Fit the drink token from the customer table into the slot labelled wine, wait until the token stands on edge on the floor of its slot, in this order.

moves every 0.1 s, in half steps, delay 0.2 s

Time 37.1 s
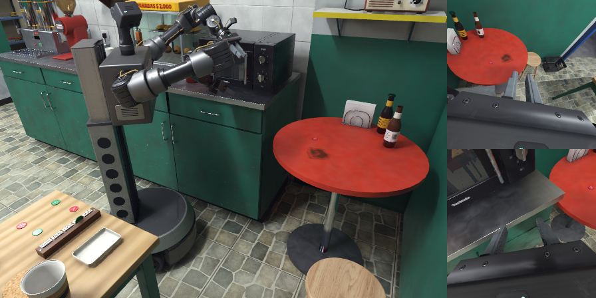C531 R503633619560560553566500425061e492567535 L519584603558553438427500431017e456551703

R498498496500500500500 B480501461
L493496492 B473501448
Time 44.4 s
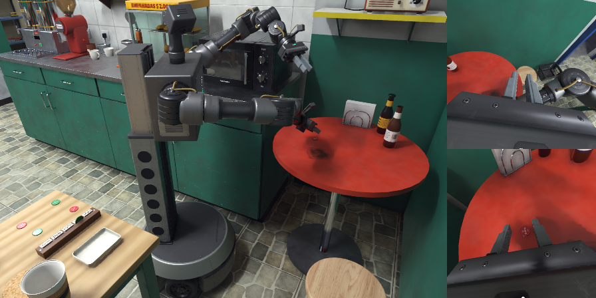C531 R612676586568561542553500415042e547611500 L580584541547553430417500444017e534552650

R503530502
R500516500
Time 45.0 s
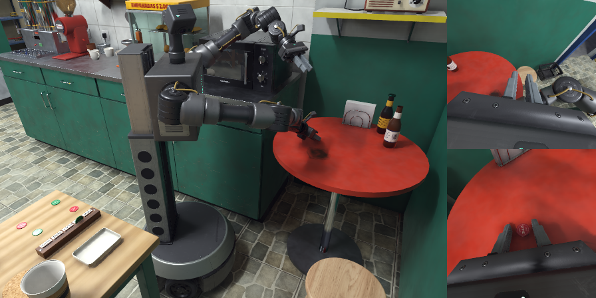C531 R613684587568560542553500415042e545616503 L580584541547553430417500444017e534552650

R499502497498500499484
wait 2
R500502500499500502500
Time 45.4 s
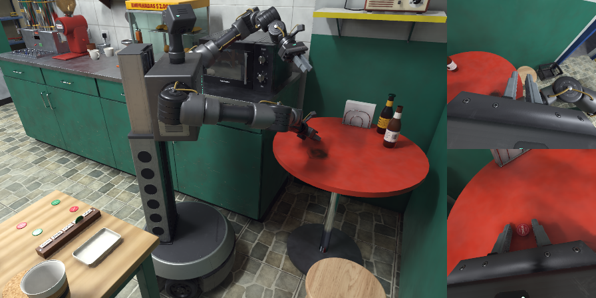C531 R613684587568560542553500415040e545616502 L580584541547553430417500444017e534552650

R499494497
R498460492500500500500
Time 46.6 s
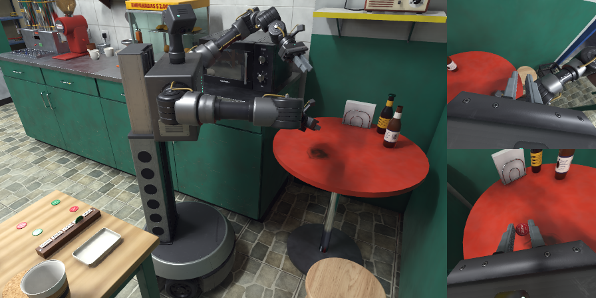C531 R602655560568553550561497421028e544595463 L580584541547553429417500444017e534552650

R465440414503488490500
R464440416504488493500
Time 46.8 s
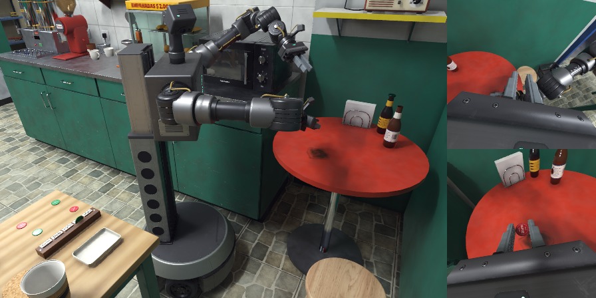C531 R599649552568551553563496423028e540591452 L580584541547553429417500444017e534552650

R465440418504490493500
R473450432501492494500
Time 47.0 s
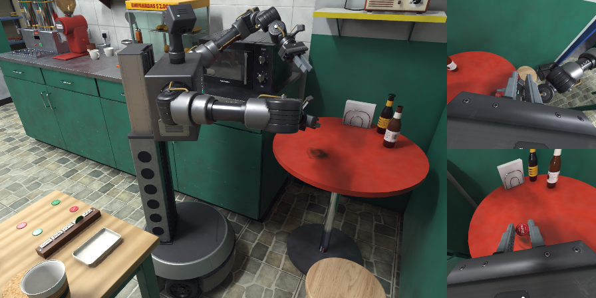C531 R595643544568548556566494425028e535588442 L580584541547553429417500444017e534552650

R479464450500494496500
R489480475501496498500
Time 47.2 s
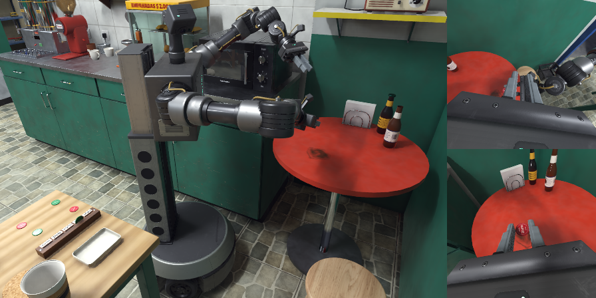C531 R592638536567545559568494427028e529587433 L580584541547553429417500444017e534552650

R496492491
hold
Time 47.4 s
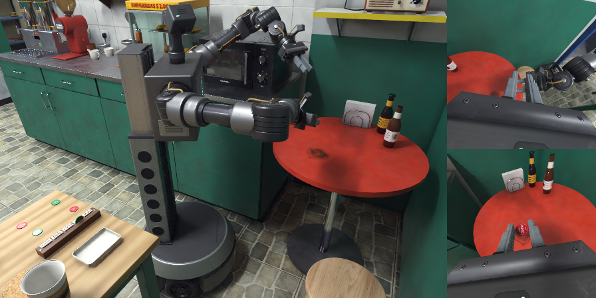C531 R590634531567544560569493428028e526586430 L580584541547553429417500444017e534552650

hold
hold
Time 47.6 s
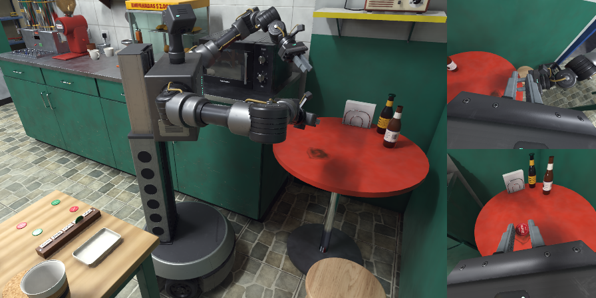C531 R590634531566544560570493429028e526586429 L580584541547553430417500444017e534552650

B500500498
B500500494
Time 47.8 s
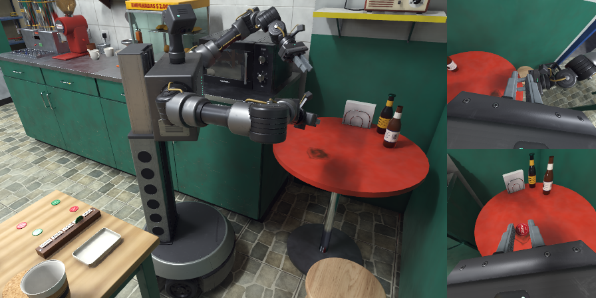C531 R590634531566544560570493429028e526586429 L580584541547553430417500444017e534552650

B499500488
B498500482
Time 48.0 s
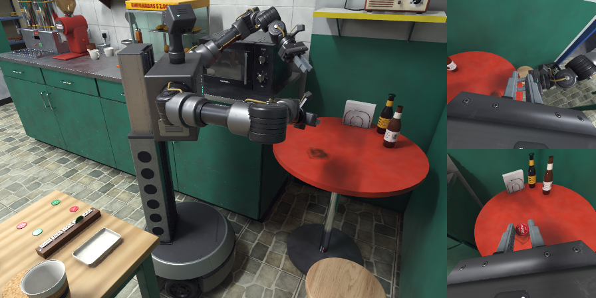C531 R590634530567544560569493428028e525586429 L580584540546553429416500445017e535552649

B498500476
R497500496 B497500471
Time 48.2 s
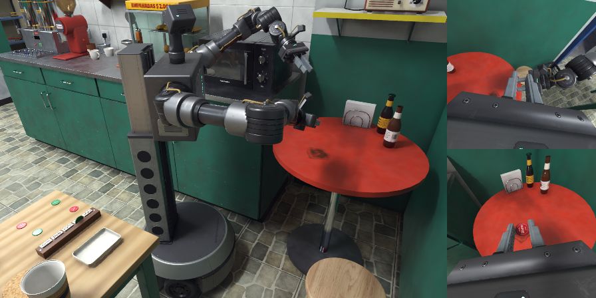C531 R589634525568544558567493426028e521586427 L579584536544553428415500447017e537552647

L499500497 B496500464
B496500459
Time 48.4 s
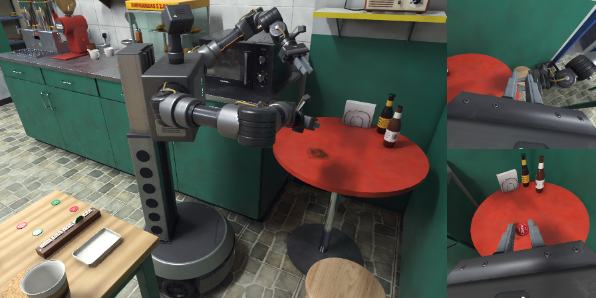C531 R586634519571544555564493423028e515586423 L577584530541553426413500451017e541552642

B496500454
B495500448
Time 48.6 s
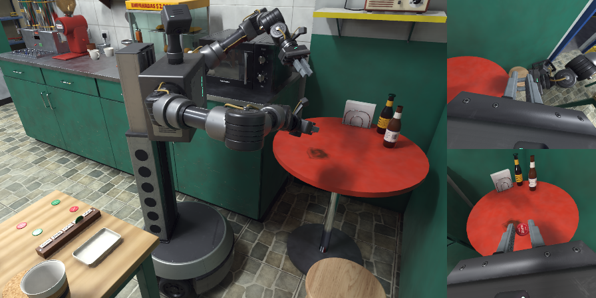C531 R583634509574544550559493419028e505586418 L574584521536553423410500457017e545552635

B494500444
B494500440
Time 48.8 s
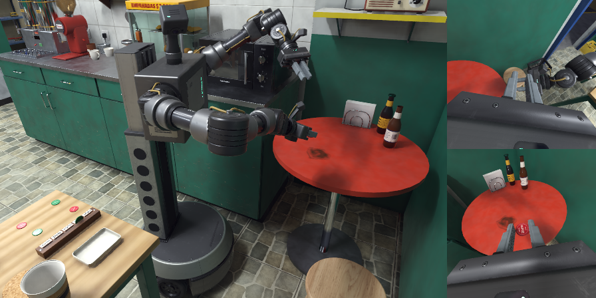C531 R577634498578544544552493415028e493586413 L570584510530553421407500464017e550552626

R498498499 B494500436
B494501430
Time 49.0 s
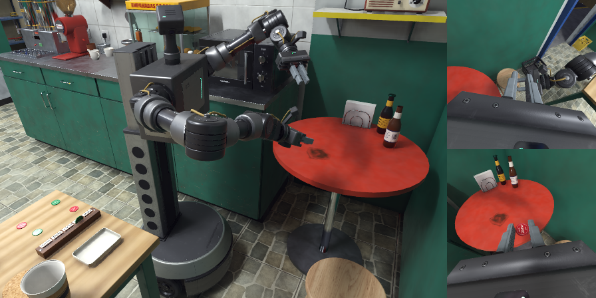C531 R570634485582544537544493410028e478586409 L564584498523553418404500473017e555552616

R498500498 L498500498 B494501428
B493501425
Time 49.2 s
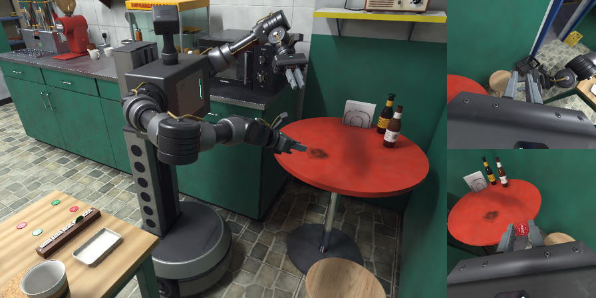C531 R560634472585544528534493406028e461586406 L556584485514553416401500483017e559552603

B492501423
B492501421
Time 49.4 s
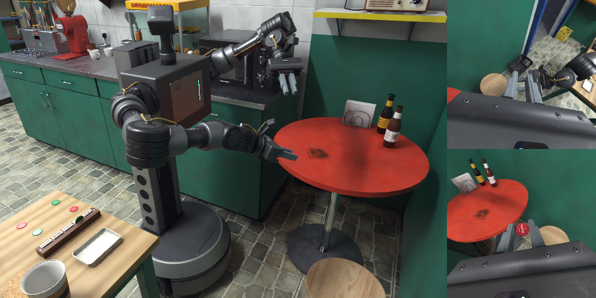C531 R548634458588544518523493403028e441586404 L545584471504553415400500495017e562551589

B493501418
B493501417
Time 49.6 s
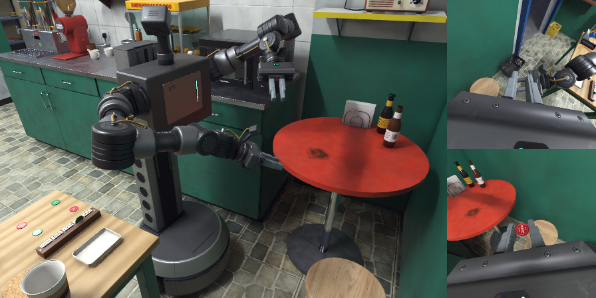C531 R533634445589544507511493401028e421586405 L532584459494553416400500507017e563551574

B492501417
B492501417
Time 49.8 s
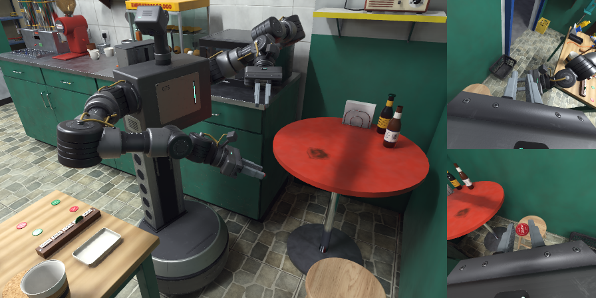C531 R517634434590544495498493400028e400586409 L517584448483553417402500520017e563551557

B492501416
B493501418
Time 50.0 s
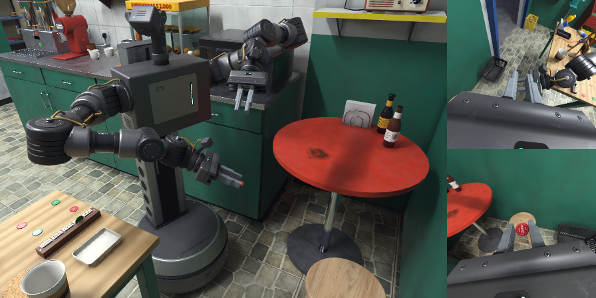C531 R499634425588544484485493401028e379586415 L501584439472553420405500533017e560551541

B493501418
B493502419
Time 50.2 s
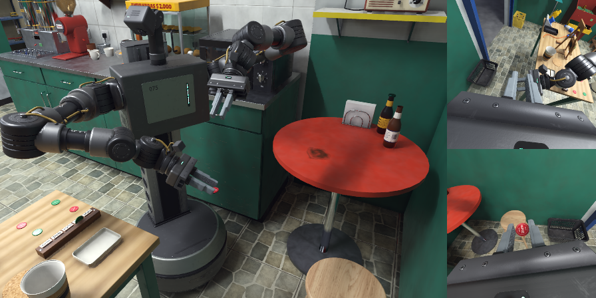C531 R480634419585544473473493404028e360586424 L484584432462553424410500544017e556551526

B493502422
B493502426
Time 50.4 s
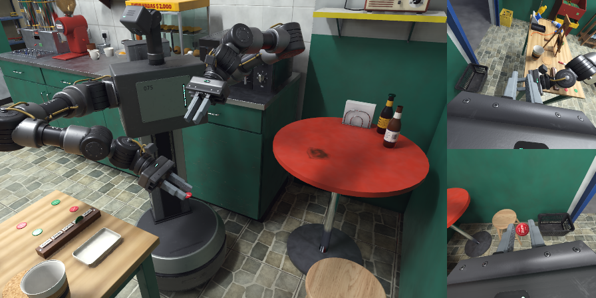C531 R460634414581544462461493408028e342586435 L466584427453553430417500555017e549551512

B493502430
B494502433
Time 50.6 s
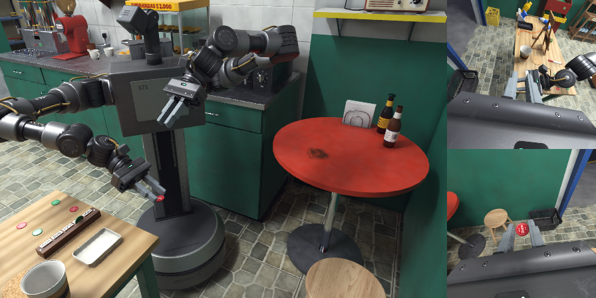C531 R442634413576544453450493414028e327586447 L449584425445553436424500565017e542551499

B495502436
B495502438
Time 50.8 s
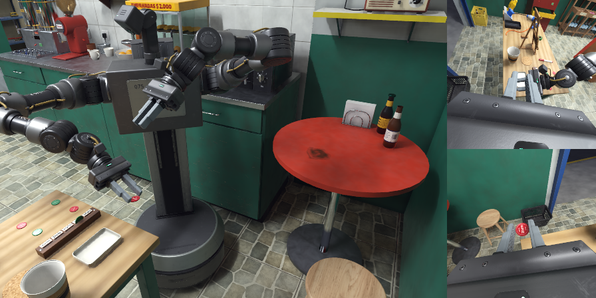C531 R426634414571544445442493419028e315586459 L434584425439553442431500572017e534551489

B495502443
L502498501 B495502449
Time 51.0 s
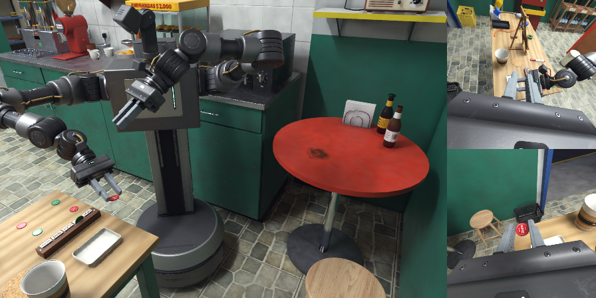C531 R411634415565544439434493425028e305586472 L420584426433553448438500579017e526551480

B496502454
R504500500 B497502459
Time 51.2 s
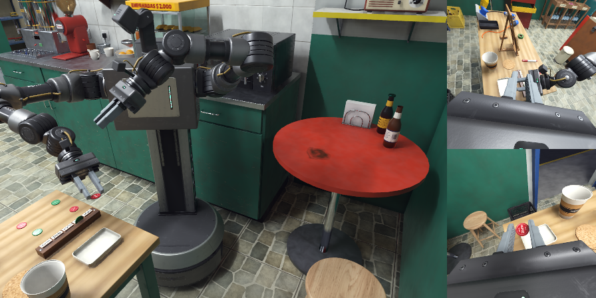C531 R398634418560544433428493431028e298586483 L408584428429553453445500583017e518551473

B498502465
B498502470
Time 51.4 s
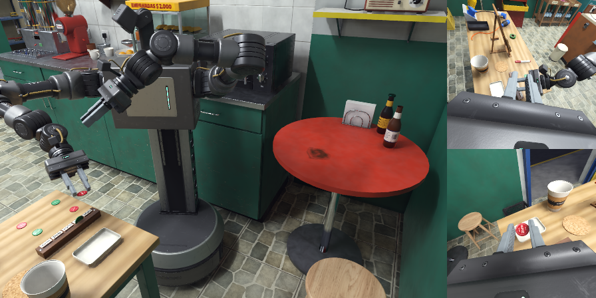C531 R389634421556544430424493435028e293586492 L400584431427553458450500587017e512551468

B499502475
R502498501 L502500501 B499502481
